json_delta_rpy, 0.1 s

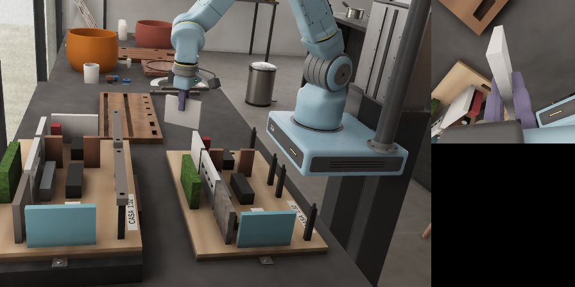R 508 85 110, 0 0 -100, -54 -84 0, 10. Base. Camera 719 1223 508, -24 -89 -40, -97 22 11

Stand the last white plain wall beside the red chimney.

{"arm": {"position": {"x": -9.6, "y": 13.1, "z": -0.2}, "rotation": {"roll": 0.0, "pitch": 0.0, "yaw": 4.0}, "grip": 0.11}}
